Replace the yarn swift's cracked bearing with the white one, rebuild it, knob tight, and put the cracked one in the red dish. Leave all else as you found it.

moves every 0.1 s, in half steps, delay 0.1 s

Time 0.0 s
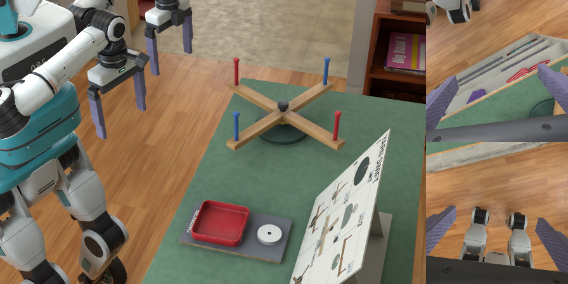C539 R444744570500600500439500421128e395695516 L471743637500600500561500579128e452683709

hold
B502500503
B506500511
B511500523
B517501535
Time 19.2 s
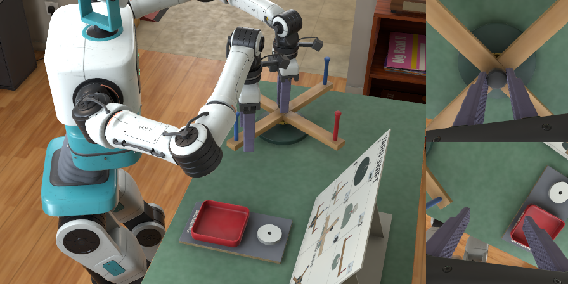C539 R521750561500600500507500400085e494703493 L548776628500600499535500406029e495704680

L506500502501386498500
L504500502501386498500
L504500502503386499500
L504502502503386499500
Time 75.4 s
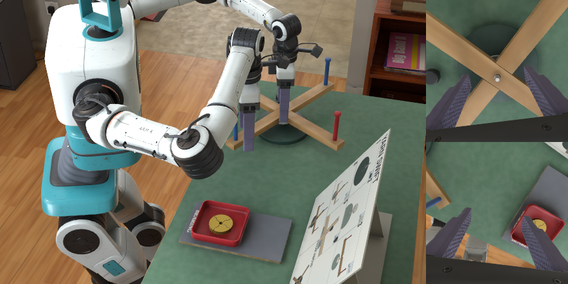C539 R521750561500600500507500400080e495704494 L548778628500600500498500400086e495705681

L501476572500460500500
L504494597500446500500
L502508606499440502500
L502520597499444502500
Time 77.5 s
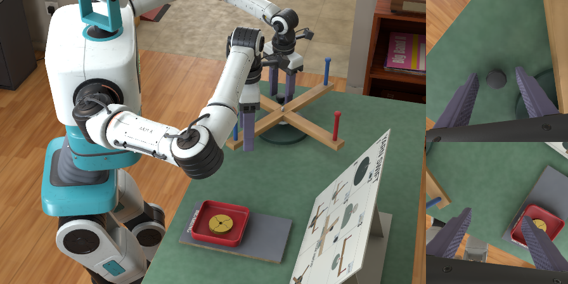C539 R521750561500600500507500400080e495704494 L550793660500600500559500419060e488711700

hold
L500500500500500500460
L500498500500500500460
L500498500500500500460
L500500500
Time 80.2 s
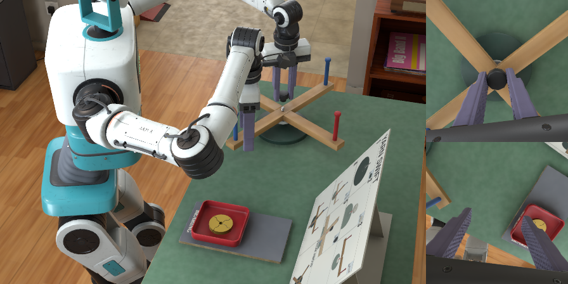C539 R521750561500600500507500400080e495704494 L549771629500600500595500532029e493697679

L501500494500492500500
L500500500
hold
hold
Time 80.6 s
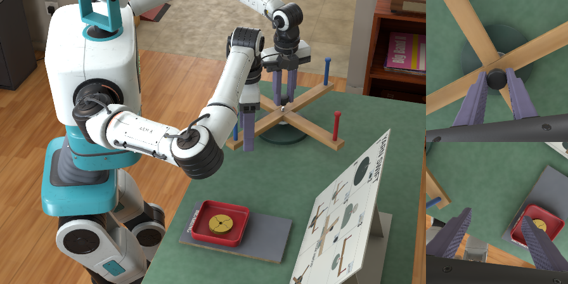C539 R520750561500600500507500400080e495704494 L549772628500600500592500539029e493697678

L500504500
L500508500
L500512500
L500514500
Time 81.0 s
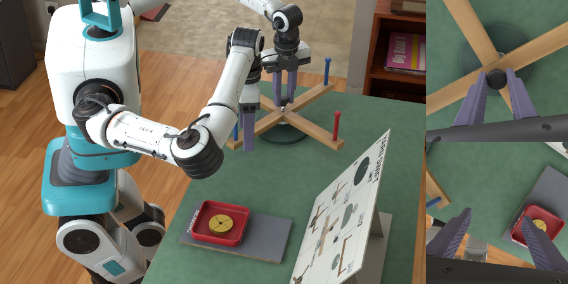C539 R520750561500600500507500400080e495704494 L549773628500600500592500539029e494698678

L500514500
L500512500
L500510500
L500506500
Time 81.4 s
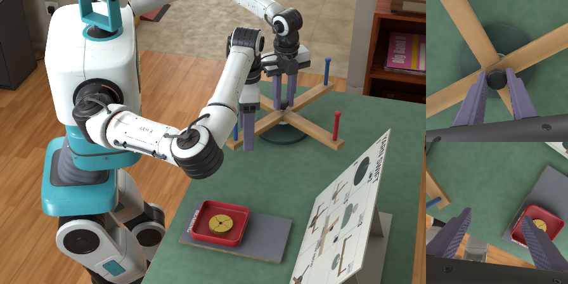C539 R521750561500600500507500400080e495704494 L549776628499600500592501539030e494699678

L500504500
hold
hold
L500504500501548498500
L500504500501596498500
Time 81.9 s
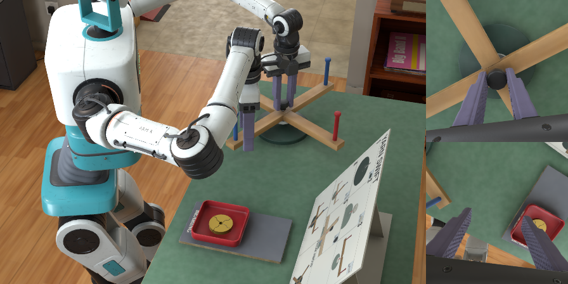C539 R520750561500600500507500400080e495704494 L549776628500600500597500525029e494700678

L500504500500614500500
L500504500500614500500
L500504500500614500500
L500504500500616500500
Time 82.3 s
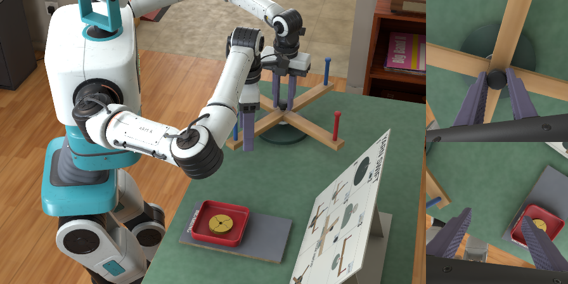C539 R520750561500600500507500400080e495704494 L548776628500600500583500444029e495703679

L500504500500616500500
L500504500500616500500
L500504500500616500500
L500504500500616500500
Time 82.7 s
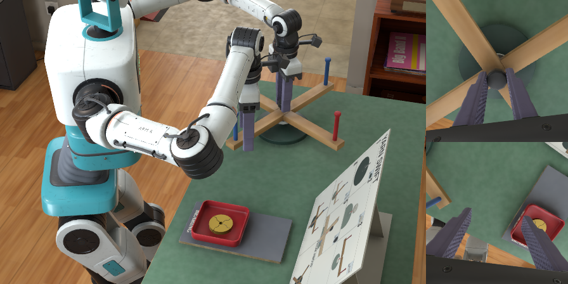C539 R520750561500600500507500400080e495704494 L548776628500600500510500400029e495705680

L500504500499616502500
L501504498499616502500
L501504498500616500500
L501504498500616500500
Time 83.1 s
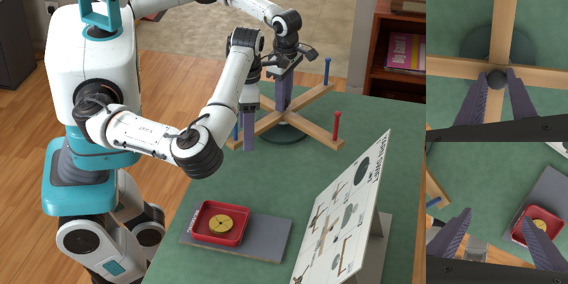C539 R520750561500600500507500400080e495704494 L548776628500600500430500429030e495707681

L501504498500616500500e499502502
L501504498500614500500
L501504498499614502500
L501504498499616502500
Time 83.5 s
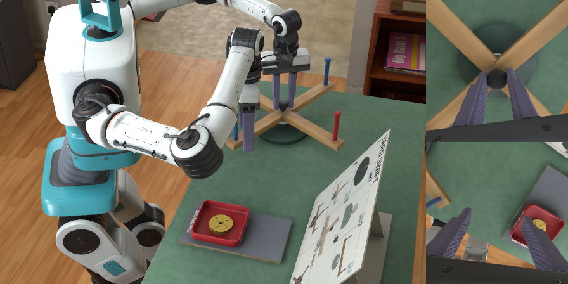C539 R520750561500600500507500400080e495704494 L549776628500600500400500507029e495708681

L499504497500616500500
L499504497502616501500
L499504497502616501500
L499504497502616501500
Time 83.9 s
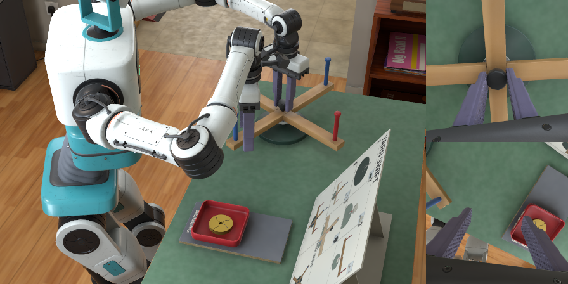C539 R520750561500600500507500400080e495704494 L549776628501600500441501581030e495710681

L498504499501616503500
L498504499501616503500
L498504499502616501500
L498504499502608501500
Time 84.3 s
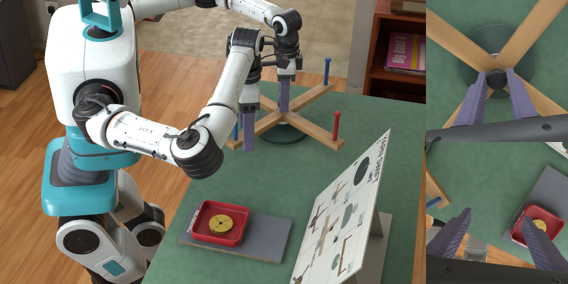C539 R520750561500600500507500400080e495704494 L549776628500600499524501597030e496711681

L498500499502568501500
L498496499
hold
hold
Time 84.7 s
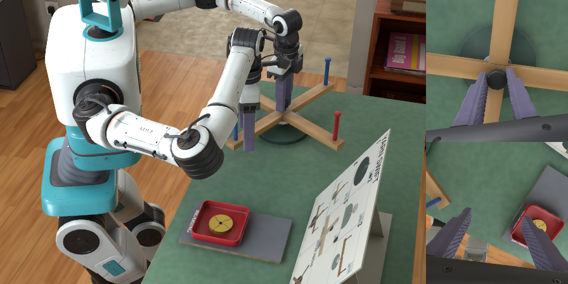C539 R521750561500600500507500400080e495704494 L549776628500600499551501586029e496711681

L498494499502502501513
hold
hold
hold
L500496500
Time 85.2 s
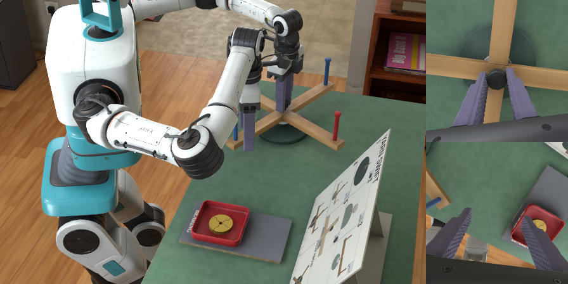C539 R521750561500600500507500400080e495704494 L548776628500600500552500586043e496711681

hold
L502502501500474500500
L500500500501430498500
L499500502501400498500e500490500
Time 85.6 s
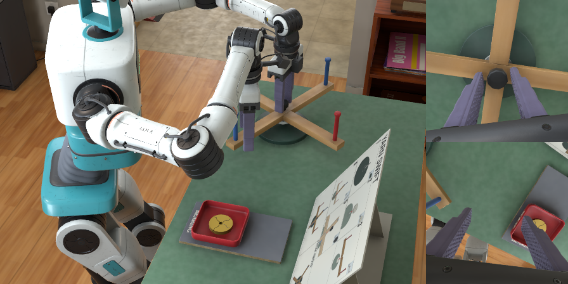C539 R521750561500600500507500400080e495704494 L549775628500600500538500592043e496711680

L499500502500392500500
L500500500498390499500
L500502500498390499500
L500502500500390500500
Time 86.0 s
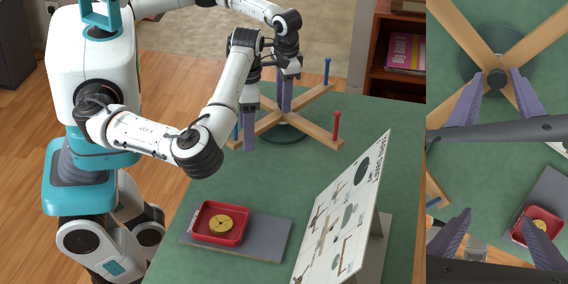C539 R521750561500600500507500400080e495704494 L549775628500600500458500591043e495709681

L500502500500390500500
L500500500500390500500
L500500500500392500500
L500500500500392500500e498488499
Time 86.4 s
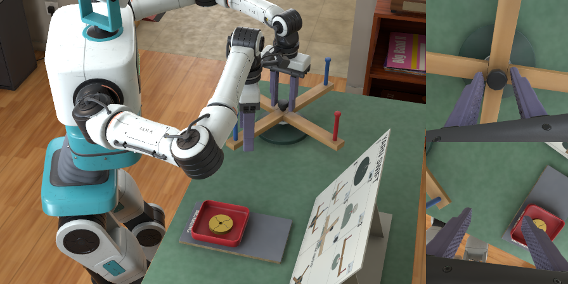C539 R521750561500600500507500400080e495704494 L548776628500600500408500539043e495709681

L500500500499390497500
L500500500501390498500
R500500500 L500502500500390500500
L500500500498390499500
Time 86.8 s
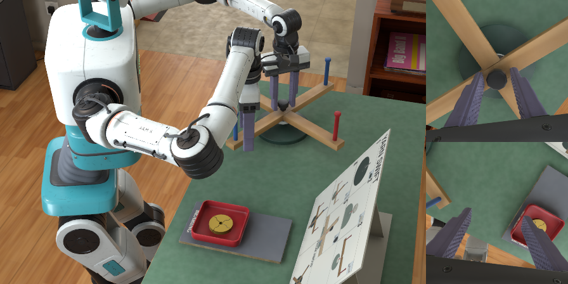C539 R520750561500600500507500400080e494704494 L548776628500600501414500449043e495707680

L500500500498390499500
L500500500500390500500
L500500500500390500500
L500500500500390500500
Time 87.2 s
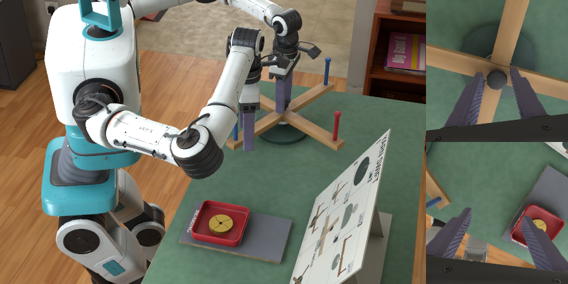C539 R521750561500600500507500400080e494704494 L549776628500600500481500402043e495705680

L500500500500392500500e498484495
L500500500500392500500
L500500500500390500500
L500502500500390500500
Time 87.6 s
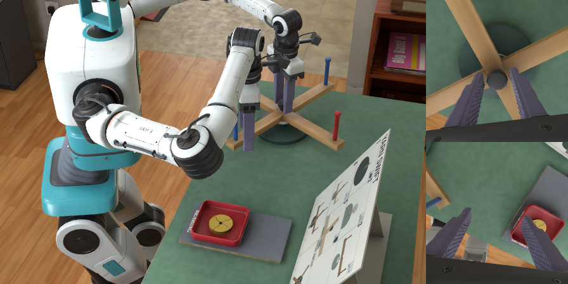C539 R521750561500600500507500400080e495704494 L549776628500600500560500420043e495703680

L500500500500390500500
L500500500500416500460
L501500498500460500460
L500500500500490500460
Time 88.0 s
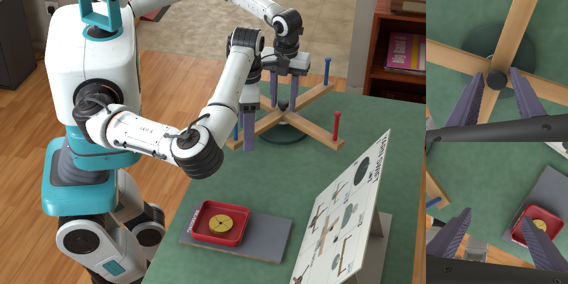C539 R521750561500600500507500400080e495704494 L549776628500600500597500476042e494701679

L500500500
L500500500500500500466
hold
L500500500500526500500
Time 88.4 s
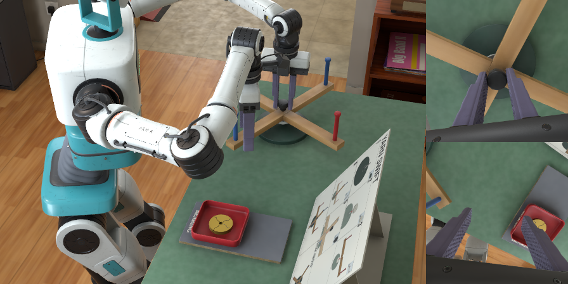C539 R521750561500600500507500400080e495704494 L549776628500600500598500478030e494701679

L500500500500570500500
L500500500500600500500
L500500500500608500500
L500500500500610500500
